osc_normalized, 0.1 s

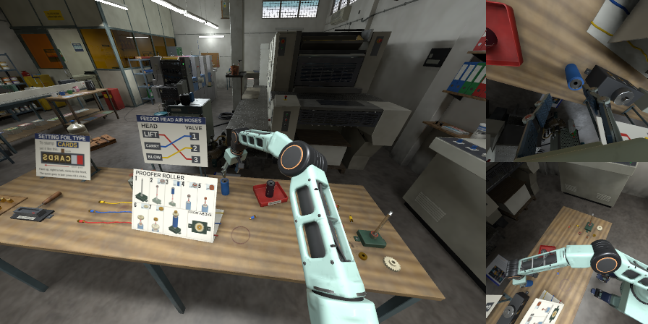R 720 296 171, 27 25 -93, -66 75 1, 73. Base. Camera 8 145 730, 82 9 -56, 11 -99 0

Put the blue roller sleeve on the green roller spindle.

[-0.003, 0.052, -0.036, 0.010, -0.002, 0.047, -0.06, 0.000, 0.000, 0.000]
